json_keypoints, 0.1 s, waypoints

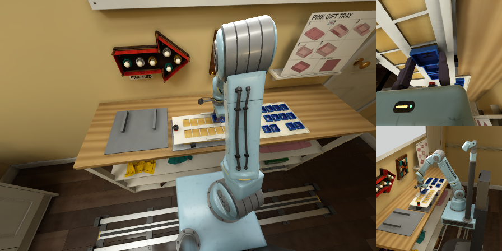R 473 -45 76, 0 0 -100, 100 -1 0, 49. Base. Camera 13 175 614, 59 -8 -80, -13 -99 0
{"arm": {"points": [473.1, -44.5, 196.5, 438.1, -44.7, 76.6, 507.4, -45.3, 76.4]}, "base": [0.0, 0.0, 0.000]}

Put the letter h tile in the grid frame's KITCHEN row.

{"arm": {"points": [471.2, -43.1, 195.4, 438.6, -44.7, 75.3, 505.0, -44.8, 75.6]}}
